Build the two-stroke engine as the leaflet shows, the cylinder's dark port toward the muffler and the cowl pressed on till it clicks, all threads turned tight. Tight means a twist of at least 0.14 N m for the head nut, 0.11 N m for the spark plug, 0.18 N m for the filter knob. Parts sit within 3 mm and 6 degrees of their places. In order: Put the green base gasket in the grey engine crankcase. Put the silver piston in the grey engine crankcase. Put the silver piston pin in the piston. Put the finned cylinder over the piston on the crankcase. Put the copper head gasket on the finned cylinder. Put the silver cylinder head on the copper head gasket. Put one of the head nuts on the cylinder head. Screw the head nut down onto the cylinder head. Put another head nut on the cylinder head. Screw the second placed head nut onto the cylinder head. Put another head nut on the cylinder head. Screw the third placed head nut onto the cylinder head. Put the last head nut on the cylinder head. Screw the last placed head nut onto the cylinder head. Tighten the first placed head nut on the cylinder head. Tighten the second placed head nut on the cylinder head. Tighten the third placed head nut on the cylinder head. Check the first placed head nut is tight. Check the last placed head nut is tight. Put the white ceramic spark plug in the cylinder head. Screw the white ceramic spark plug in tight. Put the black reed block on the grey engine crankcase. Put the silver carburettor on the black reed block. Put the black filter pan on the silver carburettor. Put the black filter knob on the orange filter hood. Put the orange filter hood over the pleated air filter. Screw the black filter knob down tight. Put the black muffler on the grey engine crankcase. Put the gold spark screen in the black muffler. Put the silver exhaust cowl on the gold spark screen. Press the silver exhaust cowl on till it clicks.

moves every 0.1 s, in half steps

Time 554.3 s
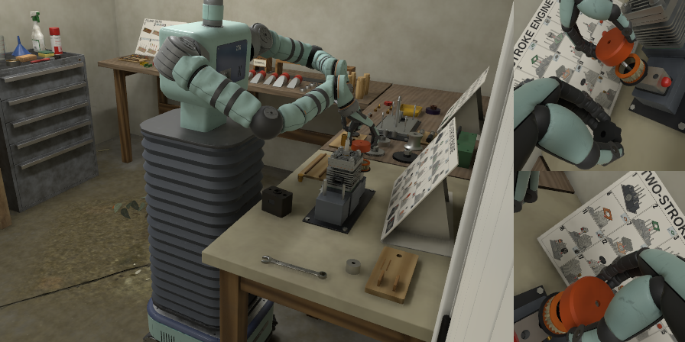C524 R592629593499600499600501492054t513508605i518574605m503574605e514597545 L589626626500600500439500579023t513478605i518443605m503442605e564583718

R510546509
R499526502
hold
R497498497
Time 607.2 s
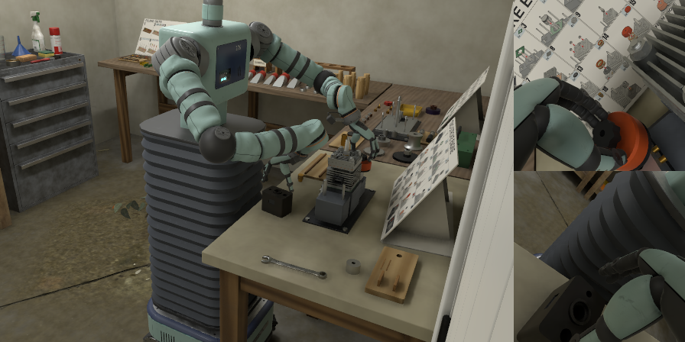C524 R526650562500600500422500563081t513489603i518589604m503590606e484601513 L594638591500600500410500545035t513485604i517437606m504437605e572599677

L498496499500498500500t500495500m500505500
Lt500495500i500506500m500505500
L498498501500502500500t500496500i500506500m500501500
L498498501500500500500t500496500i500501500
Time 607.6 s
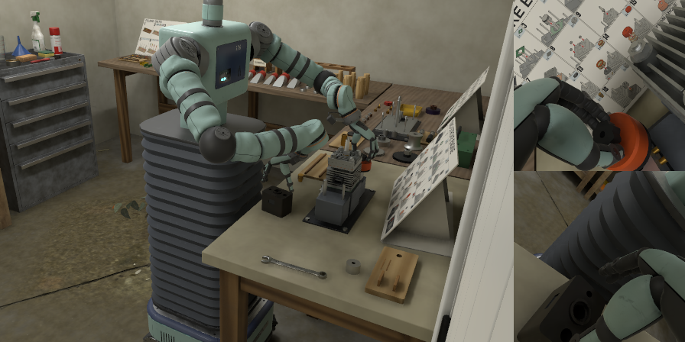C524 R526650562500600500422500563081t513489603i518589604m503590606e484601513 L594638591500600500410500544026t513480605i517442606m504441606e572599677

Lt501492498i500506498m500504498
Lt502477492i500517494m500510496
L498498501500502500500t504464483i499526489m500515494
L498496501t505462480i499528487m501515494
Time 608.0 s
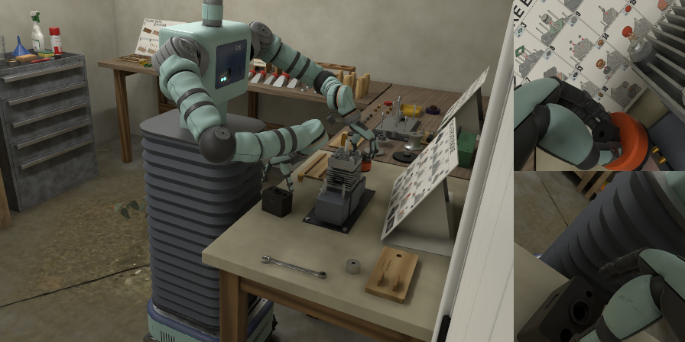C524 R526650562500600500422500563081t513489603i518589604m503590606e484601513 L594638591500600500410500544021t513477604i520445605m503442605e572599677

L498496501500498500500t505462480m501516494
Li496525488
L499496502501502498500m501517493
L499496504501500498500
